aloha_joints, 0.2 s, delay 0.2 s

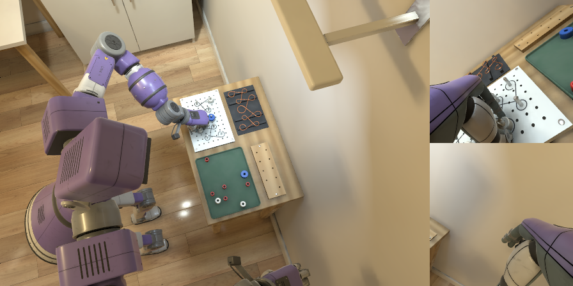R joints 21 117 20 111 102 -61 32, 473 -339 402, 0 0 -100, 100 0 0, 96, tips 15 -12 123, 21 106 124, 4 106 125, -13 107 122. L joints 81 71 -94 128 17 -58 83, 413 242 29, 0 0 -100, -100 -1 0, 10, tips 15 -28 124, 15 -62 126, 7 -45 63, -10 -43 56. Torso joints 432. Base. Camera 333 -258 1298, 9 32 -94, 96 -27 0
[1.421, 1.245, -1.649, 2.231, 0.293, -1.009, 1.442, 0.11, 0.015, -0.028, 0.124, 0.015, -0.062, 0.126, 0.007, -0.045, 0.063, -0.010, -0.043, 0.056, 0.371, 2.045, 0.357, 1.934, 1.781, -1.064, 0.559, 1.00, 0.015, -0.012, 0.123, 0.021, 0.106, 0.124, 0.004, 0.106, 0.125, -0.013, 0.107, 0.122, 0.432, 0.000, 0.000, 0.000]

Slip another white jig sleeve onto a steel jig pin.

[1.444, 1.261, -1.632, 2.264, 0.336, -1.034, 1.418, 0.21, 0.015, -0.022, 0.124, 0.014, -0.071, 0.126, 0.007, -0.044, 0.066, -0.010, -0.042, 0.060, 0.372, 2.045, 0.356, 1.934, 1.781, -1.065, 0.559, 1.00, 0.015, -0.012, 0.123, 0.021, 0.106, 0.124, 0.004, 0.106, 0.125, -0.013, 0.107, 0.122, 0.432, 0.000, 0.000, 0.000]
